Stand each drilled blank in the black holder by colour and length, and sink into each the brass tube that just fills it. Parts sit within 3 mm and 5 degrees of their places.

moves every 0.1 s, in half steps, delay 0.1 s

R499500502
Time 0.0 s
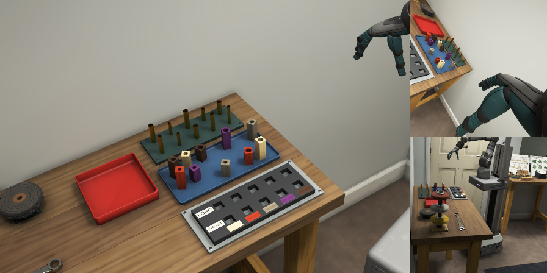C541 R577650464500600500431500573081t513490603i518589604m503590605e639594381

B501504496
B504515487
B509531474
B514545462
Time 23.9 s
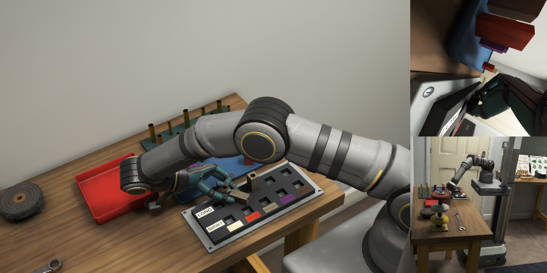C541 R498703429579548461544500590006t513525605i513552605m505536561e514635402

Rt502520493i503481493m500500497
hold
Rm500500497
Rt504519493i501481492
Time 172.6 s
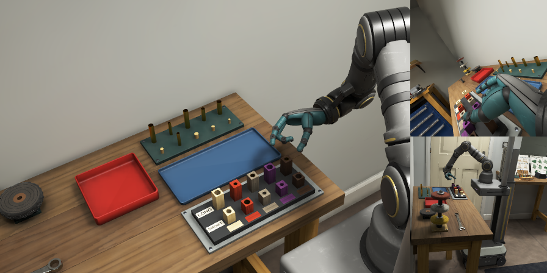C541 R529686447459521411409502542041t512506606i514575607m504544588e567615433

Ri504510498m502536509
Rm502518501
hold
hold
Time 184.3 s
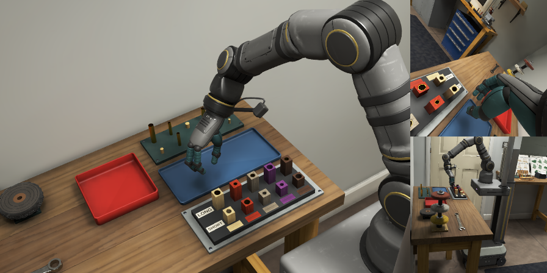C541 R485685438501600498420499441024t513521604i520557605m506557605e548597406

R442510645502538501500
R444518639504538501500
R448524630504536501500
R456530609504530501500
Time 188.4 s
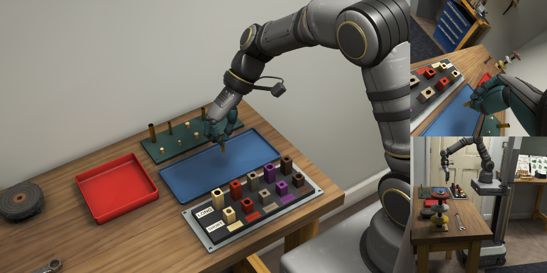C541 R497680446499600501416499446001t513533604i520546605m506548605e554594405

R587514408498474499500
R568530428498478499500
R546542450498484499500
R526542474
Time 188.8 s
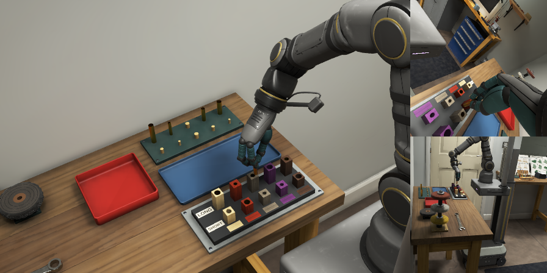C541 R512681429498600501425499434001t513533604i520546605m506548605e562588394

R511530489
R503516499t501502500i499498499
R502508501
hold
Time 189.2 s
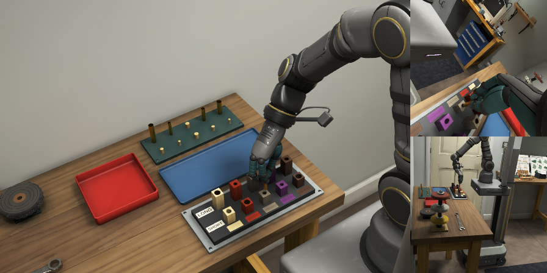C541 R516687426498600500427499431001t513533604i520546605m506548605e562589396

R502502501
hold
hold
R499500502
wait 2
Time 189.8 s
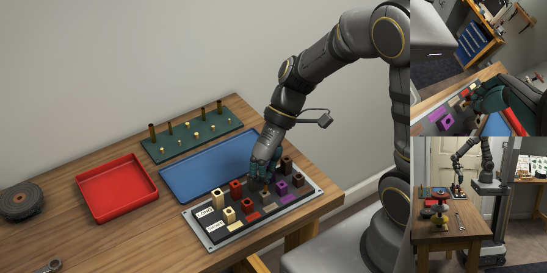C541 R516688426498600500427499431001t513533605i520545605m506548605e561589396

hold
R500502500507500505500
R501504498511500509500
R501506498512500507500
hold
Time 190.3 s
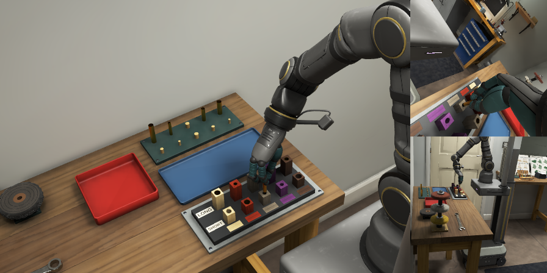C541 R515689426496600503428499431001t513533605i520545605m506548605e562588395

R500502500502500501500
hold
Rt499502499
R501500503
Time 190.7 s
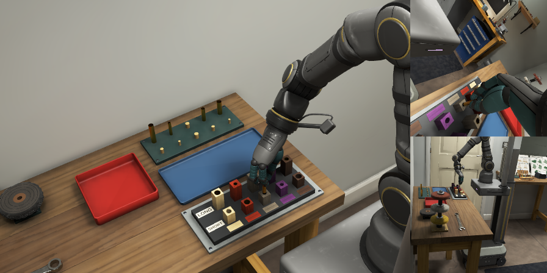C541 R515689426494600506427500431001t513533605i520545605m506548605e562588394

Ri500499500
hold
hold
R500500500
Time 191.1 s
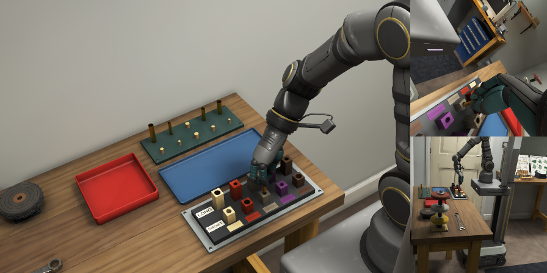C541 R515689426494600506427500431001t512532604i520545605m506548605e562588394

R500502500
hold
hold
hold
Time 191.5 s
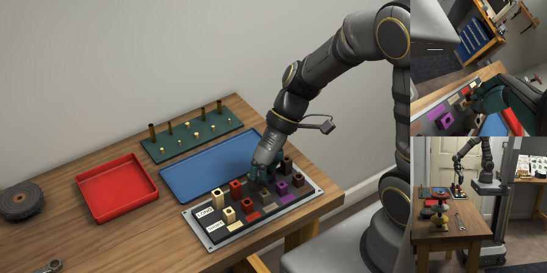C541 R515690426494600506427500431001t512532604i520545605m506548605e562588394

R500500500
hold
hold
Rt501503500
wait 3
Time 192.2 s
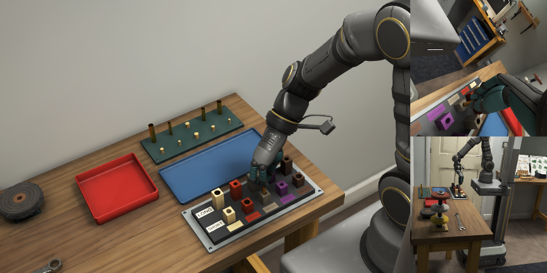C541 R515690425494600506427500431001t513533605i520545605m506548605e562588394

hold
R501498503496500500500
R500498504491500501500
hold
hold
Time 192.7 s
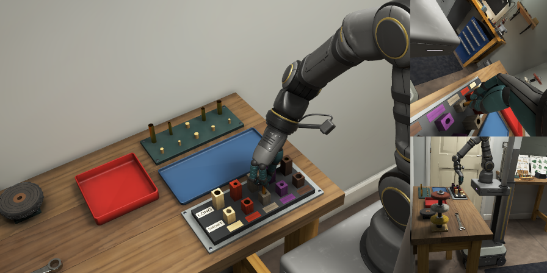C541 R515690426494600504427498431001t513533605i520545605m506548605e562588395

hold
hold
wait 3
R500498500501500496500
R500498500506500491500
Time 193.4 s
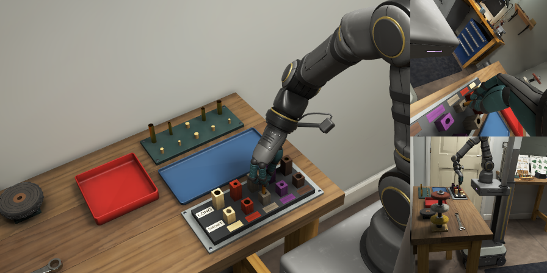C541 R515689426494600502427497431001t513533605i520545605m506548605e562589396

hold
hold
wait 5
R499502502
R499504502
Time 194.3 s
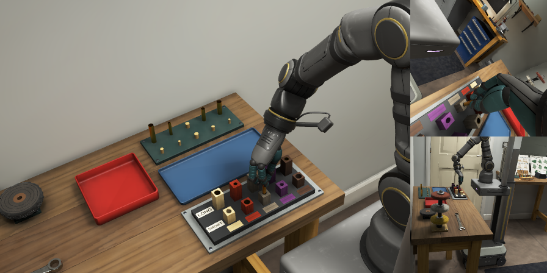C541 R515689426498600505427502431001t513533605i520545605m506548605e562588395

R499508502
R502510501
R502510501
R502510501
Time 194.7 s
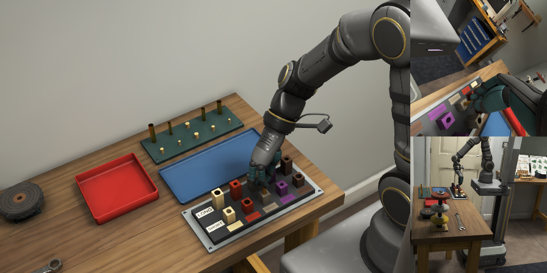C541 R515691426498600505428502431001t513533605i520545605m506548605e561589396

hold
hold
hold
R499504502
R499510502
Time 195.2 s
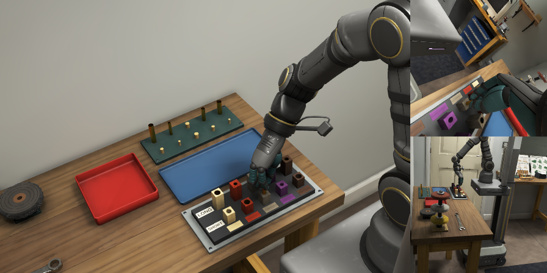C541 R515692426498600505427502431001t513533605i520545605m506548605e561589396

R499518502
R502522501
R502520501
R502514501
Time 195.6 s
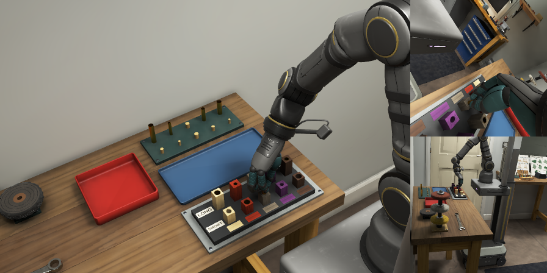C541 R515695426498600504427502431001t513533605i520545605m506548605e560590398

hold
R499502502
R499500502
hold
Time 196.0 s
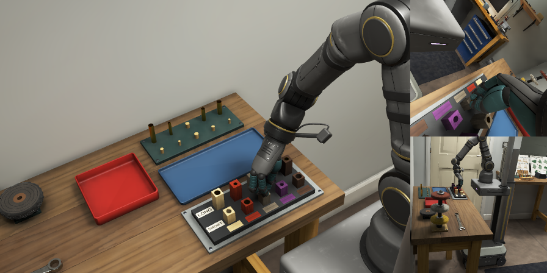C541 R515696426498600504427502431001t513533605i520545605m506548605e559590400

hold
R502498501t500501500i500499500m500499500
R502496501t499500500i500499500m500499500
Rt500499500i500501500m500501500
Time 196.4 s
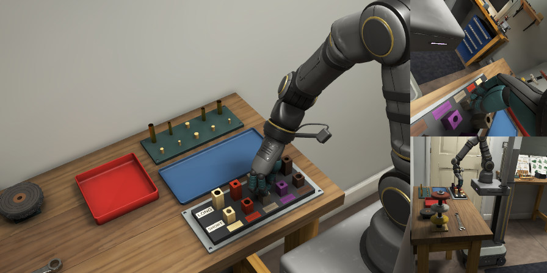C541 R515696426498600505427502431002t513532605i520546606m506548605e559590399

R499494502t500498500i500502500m500502500
R499484504t500498500i500503500m500503500
R496472511500504500500t500497500i500504500m500504500
R485466537500514500500t500491500i500508500m500508500
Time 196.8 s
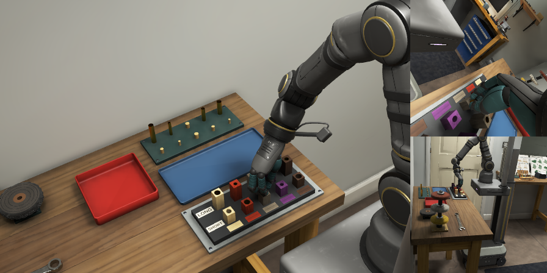C541 R515695426498600505427502431005t513531605i520547605m506550605e559590399

R472466569498526499500t500489500i500511500m500510500
R457470601498540499500t500491499m500506500e477516530
R448478623496548499500
R442486634498552499500
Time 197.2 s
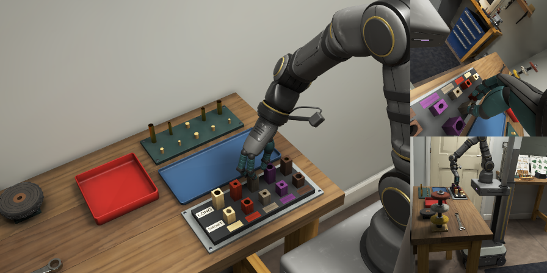C541 R511689436499600504419501442024t513521605i520557605m506559605e559591400

R442492638497554501500
R442496638499554502500
R442500638499556502500
R440504638499554502500
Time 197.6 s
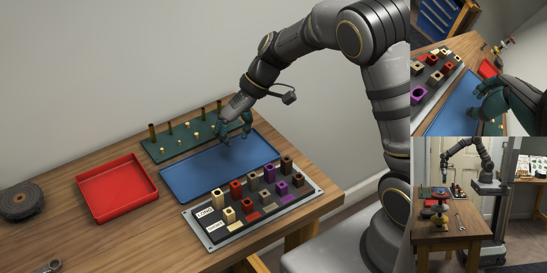C541 R501687459501600502405501470027t513520604i520559605m506559605e552597410

R440508638499554502500
R444512633499552502500
R448516623499550502500
R458520604499542502500
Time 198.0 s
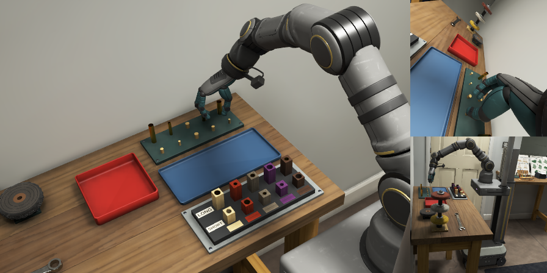C541 R490689483501600500400501502027t513520604i520559605m506559605e545609421

R465524581501534503500
R480526550
R490524524502510501500
R499518508
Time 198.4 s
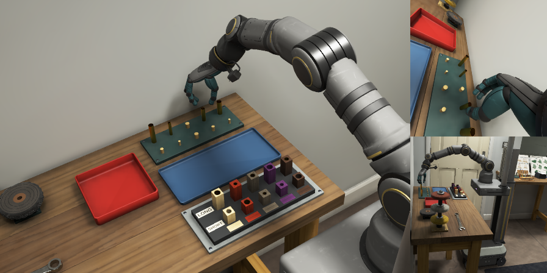C541 R484693499500600499403500524027t513520604i520559605m506559605e540621428

hold
hold
hold
hold
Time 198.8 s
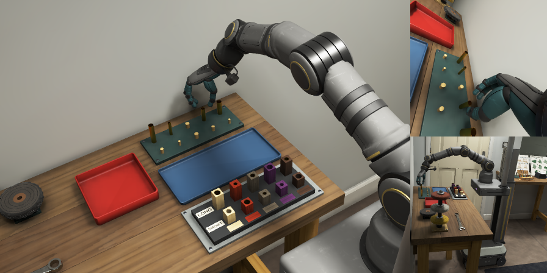C541 R483695500500600500403500525027t513520604i520559605m506559605e540623429

R503508499t500505500i500494500m500494500
R503518499e494506500
R503524499i500494500m500494500e494508498
R500522500t500504501i499494500m500494500
R500514500t500503500i500494500m500494500
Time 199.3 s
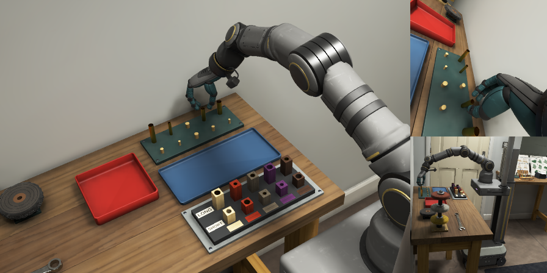C541 R483697500500600500403500525017t513524604i520554606m506553606e539624429

R500508500t500504500i500494500m500494500
Rt500506500i500494500m499494500
Ri500494500m499494500
Rt500503500i500494499
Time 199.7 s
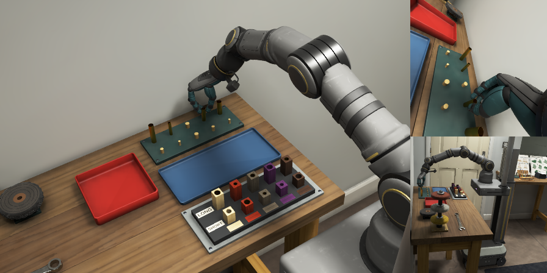C541 R483700499500600500403500525007t513528605i520547606m506547606e539625429

Rt500503498i499497498m500498498
Rt500503498
Ri499500499
Rm500500499
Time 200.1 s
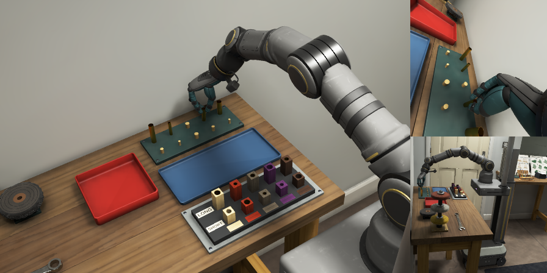C541 R483700499500600500403500525004t513528605i520545605m505544605e539625429

R502496501
R502484501
R501468496
R503444482500494500500
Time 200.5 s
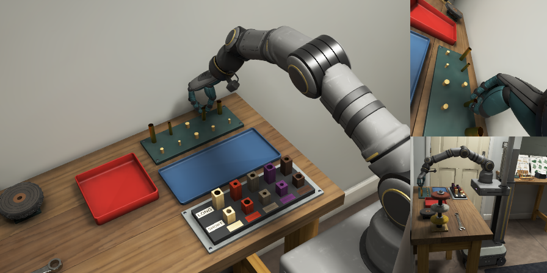C541 R483699500500600500403500525004t513529604i520546605m505545605e539625429

R506428459500484500500
R514426424500468500500
R517438393500456500500
R521454368500448500500
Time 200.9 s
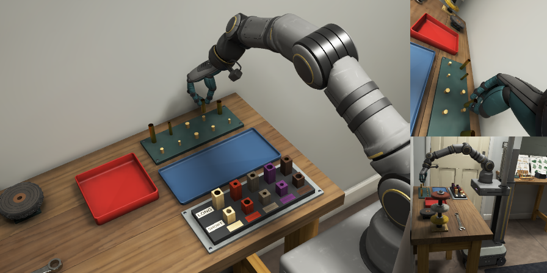C541 R484688493500600500401500517004t513529604i520546605m505545605e541616424

R521466357500444500500
R522476356500442500500
R522482354500440500500e527446440
R522488354498440499500e524456441
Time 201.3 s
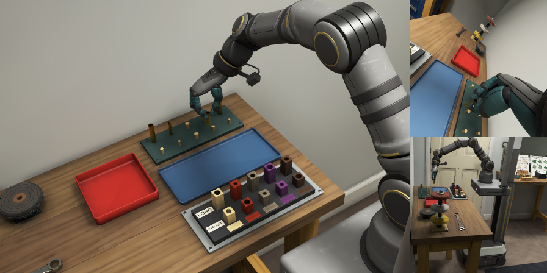C541 R488681466499600501402500480004t513529604i520546605m505545605e548599411

R522494354498440499500e522462444
R522500354498440499500
R524506356498440499500
R521512362498442499500
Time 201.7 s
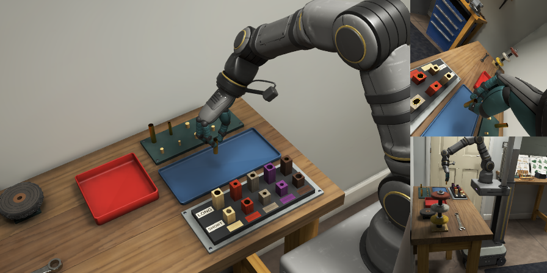C541 R491680444499600501413500451004t513529604i520546605m505545605e552594403

R521520373498446499500
R516528396497456501500
R513534421498466499500
R508532454500480500500
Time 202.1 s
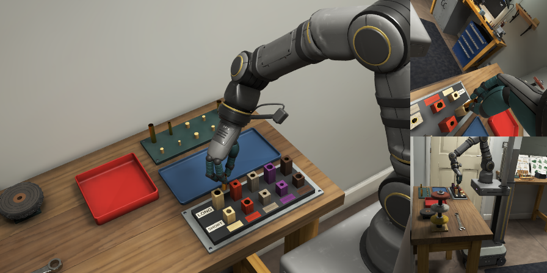C541 R495683421499600501434500425004t513529604i520546605m505545605e555590396

R505526478i499497499m500499500
R502516494
hold
R499504502
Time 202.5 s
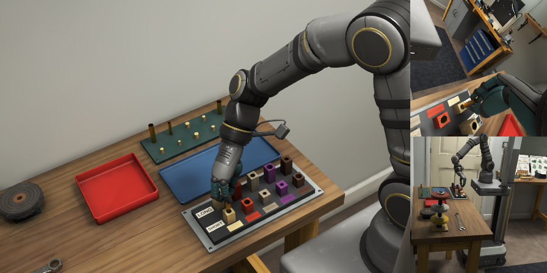C541 R496688415498600501441500419004t513529604i520546605m505546605e554591396

hold
hold
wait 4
R502504501
R502506501
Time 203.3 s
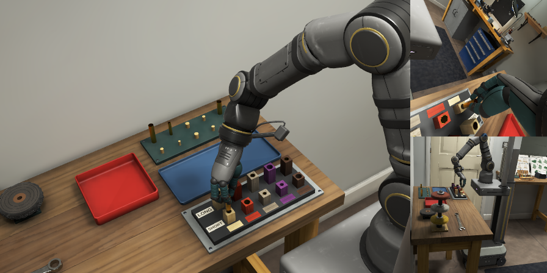C541 R496688415498600501441500419004t512529604i520545605m505545605e553591397

R502508501
R501508503
R501508503
R502510501
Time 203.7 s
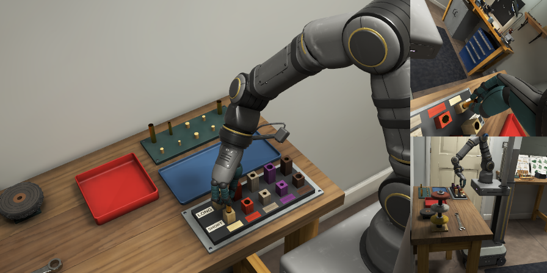C541 R496690415499600501441500419004t512529604i520545605m505545605e553591397

R502510501
R502510501
hold
hold
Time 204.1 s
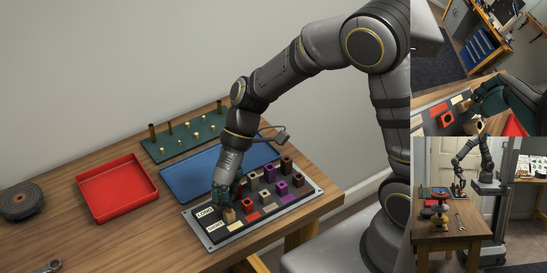C541 R496692415498600501441500420004t512529604i520545605m505545605e552592398

hold
R500504500
R500510500
R500518500
R501522503
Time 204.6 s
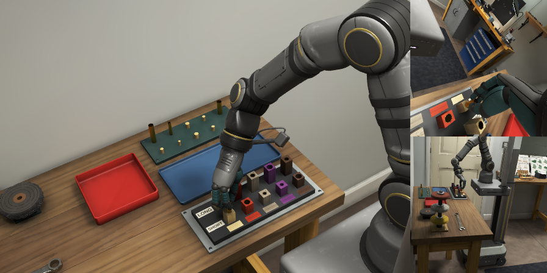C541 R496693414498600501441500420004t512529604i520545605m505545605e552592399

R501520503
R501514503
hold
R502504501
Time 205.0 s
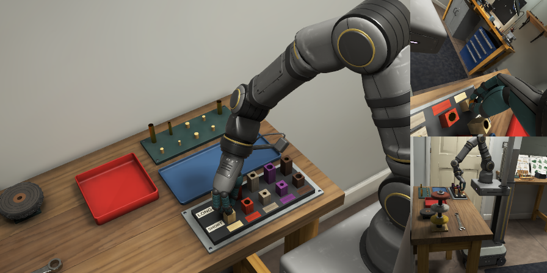C541 R496696415498600501441500419004t512529604i520545605m505545605e550593400

hold
hold
hold
R499496502t501502500i500498500
Rt500501500i500499500m500499500
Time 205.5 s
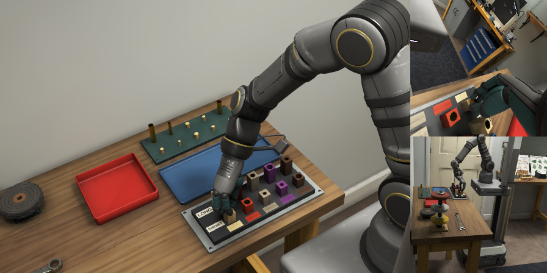C541 R496697415498600501441500419004t512529604i520545605m505545605e550594401

R500494500t500499500i500501500m500501500
R502494501t500499500m500502500
R500486504500502500500t500498500i500502500m500503500
R492476514500506500500t500497500i500503500m500503500
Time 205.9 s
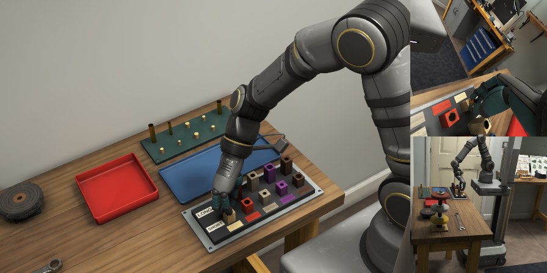C541 R496696415499600501441500420006t512528604i520546606m505546605e550593400

R476468538500520500500t500494500i500508500m500507500
R459468565498536499500t500490500i500512500m500512500
R440470594498552499500t500493500
R428470613500562500500t500497500
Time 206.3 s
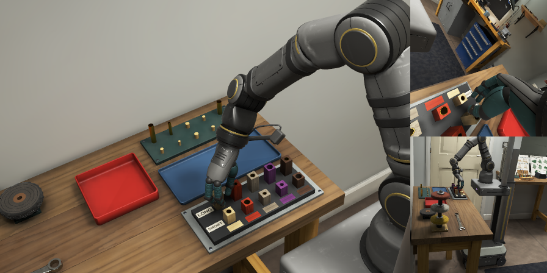C541 R492691420499600501433500426018t512522604i520553606m505553605e551593400

R423474622500568500500e468524526
R422476624500570500500e462530525
R419482625500570500500
R419484625502570501500
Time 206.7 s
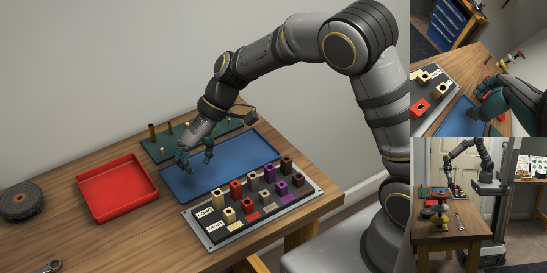C541 R479687440500600500410500457028t512519604i520559606m505560605e545597405

R419488625501570503500
R419492625501570503500
R421498621501568503500
R426506613502564501500
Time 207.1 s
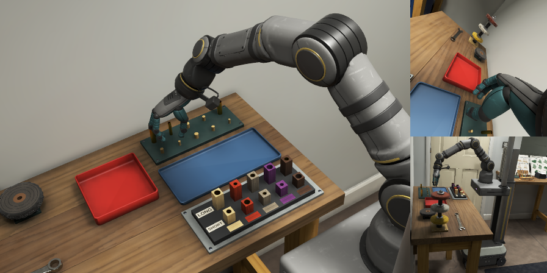C541 R465684462500600500400500499028t512519604i520559606m505560605e537606411

R439518592502554501500
R455528568502540501500
R475532542502524501500
R490528520
